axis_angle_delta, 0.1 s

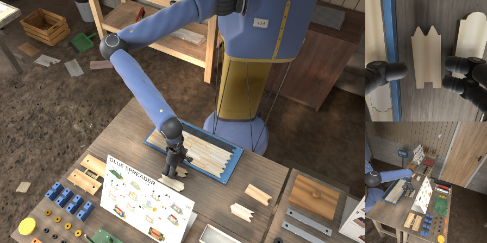R 695 -436 48, 0 1 -100, 88 -47 -1, 49, tips 0 -37 161, 15 34 160, -15 34 160. Base. Camera 1330 -368 1326, -58 -3 -81, -4 100 -1

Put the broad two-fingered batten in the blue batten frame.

position: 0.1 -0.1 0.0; thumb: 0.0 0.1 -0.2; index: 0.0 0.1 0.0; middle: 0.0 0.1 0.0
base: 0.0 0.0 0.0
